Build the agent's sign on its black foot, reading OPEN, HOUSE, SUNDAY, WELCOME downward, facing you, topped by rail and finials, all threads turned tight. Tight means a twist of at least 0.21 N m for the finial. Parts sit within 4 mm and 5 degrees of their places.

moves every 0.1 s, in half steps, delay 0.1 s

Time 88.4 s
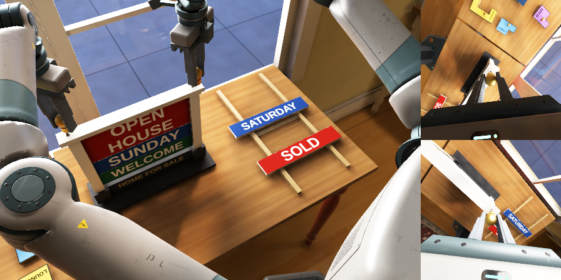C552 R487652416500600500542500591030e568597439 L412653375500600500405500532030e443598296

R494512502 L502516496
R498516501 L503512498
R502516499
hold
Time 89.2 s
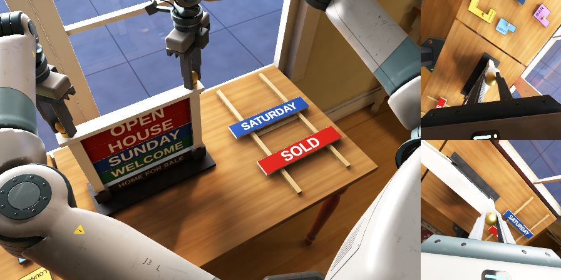C552 R485655416500600500553500585030e567599439 L411655375500600500410500543030e443600296

R502500499500650500500 L503498498499642498500
R500500497500656500500e498482494 L503498498500648497500
R500500497501658502500 L503498498500650497500
R500500497501658502500e499476491 L502498496499652498500
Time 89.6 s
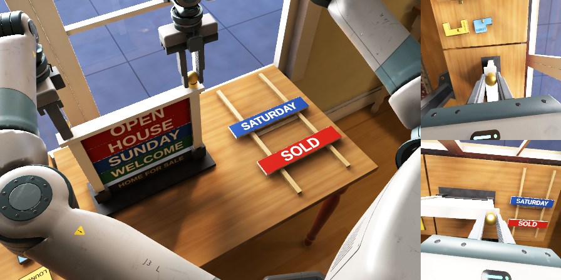C552 R485655416500600500598500522030e567595438 L411655375500600500464500593030e443601296

R502500496501658502500 L502498496500652500500
R502500499501660502500e499476491 L502498496500652500500
R502500499501660502500 L502498496500652500500
R502500499501660502500e498474490 L502498496500652500500
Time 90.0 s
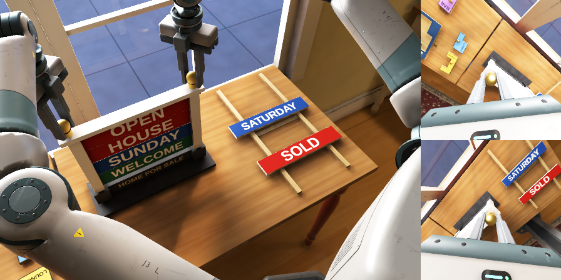C552 R485655416500600500580500440030e568591437 L411655375500600500544500590030e442602296

R502500499501658502500 L502498496500652500500
R502500499501658502500e498472487 L502498496500652500500
R502500499500658500500 L500498497500652500500
R502500499500660500500e494470485 L502498499500652500500
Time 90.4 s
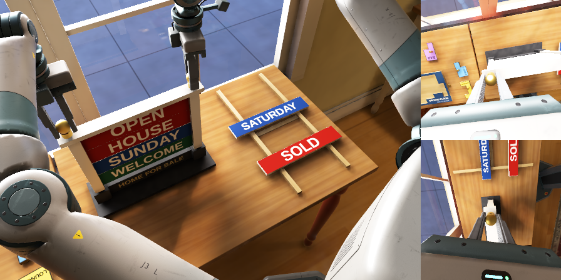C552 R485655416500600500506500400030e569586435 L411655375501600500596500528030e442603296

R502500499500660500500 L502498499500652500500
R502500499500660500500e496468483 L503498498500652500500
R502500499500660500500 L503498498500652500500
R502500499500660500500e493468480 L502498496500652500500
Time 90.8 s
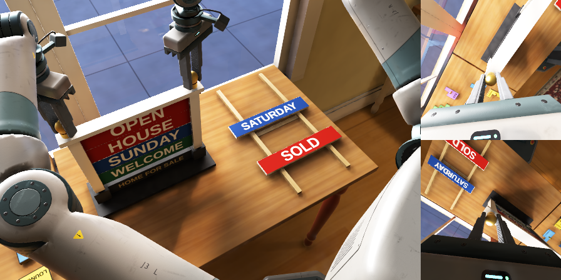C552 R485655416500600500427500431030e569581433 L411655375500600500585499448030e442604297

R502500499500658500500 L500498497500652500500
R502500499500658500500e490464475 L500498497500652500500
R502500499500652500500 L502498499500652500500
R502500499500612500500 L503498498500652500500
